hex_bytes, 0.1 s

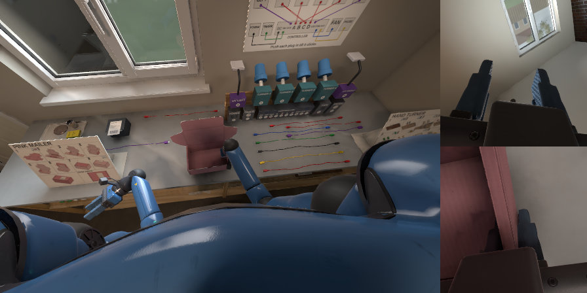R 44 840 395, -3 97 23, 99 -1 15, 13. L -558 683 58, -73 2 -68, 59 -49 -65, 48. Base. Camera 886, 0 88 48, 100 0 0

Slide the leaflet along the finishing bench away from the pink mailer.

800800800800800800EDE8008008008008008007CD81C8A8776
